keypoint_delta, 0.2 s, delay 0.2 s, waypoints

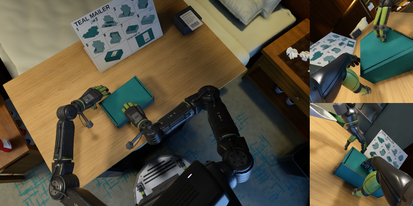R -114 1058 270, -19 95 24, -59 -31 75, 79, tips 15 1 125, 21 93 126, 4 95 125, -12 94 122, -28 95 107. L -263 1079 360, 13 97 23, -64 26 -73, 84, tips 15 3 124, 21 -97 125, 4 -96 125, -13 -97 121, -28 -97 106. Base. Camera 1125, 0 95 30, 100 -1 0

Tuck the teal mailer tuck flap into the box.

R502489501491495510507503489t500508500i500490500m500489500r500492500l500492502 L501500500496500497500498505t500500500i500500500m500501500l500500500 B500500500
